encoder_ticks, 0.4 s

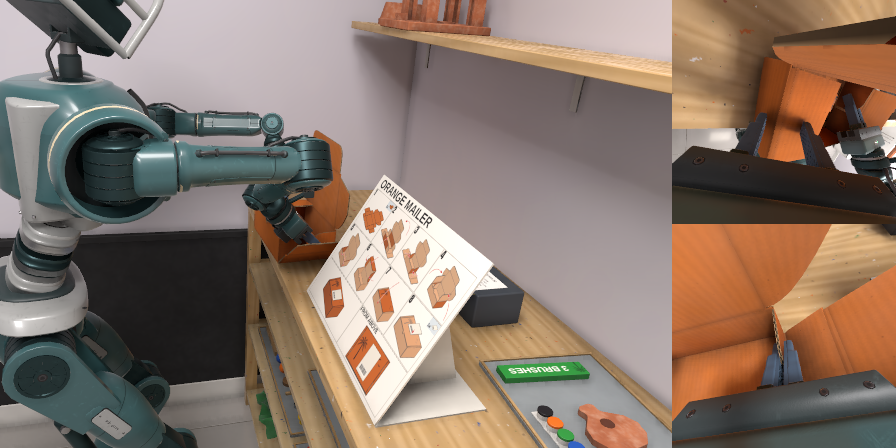R joints 90 10 -118 96 39 -76 116, 539 -32 854, 71 -13 -69, -18 -98 0, 3. L joints 70 40 -69 71 103 -83 18, 543 184 899, -9 -50 -86, -13 -85 51, 48. Torso joints 374. Base. Camera -115 -1083 1408, 51 77 -37, 85 -53 8
3071,2164,700,3145,2487,1183,3368,3,2846,2499,1260,2853,3214,1107,2251,48,374,0,0,2048

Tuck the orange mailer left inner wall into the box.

3059,2162,689,3138,2473,1192,3375,5,2904,2479,1161,2945,3052,1128,2387,48,374,0,0,2048
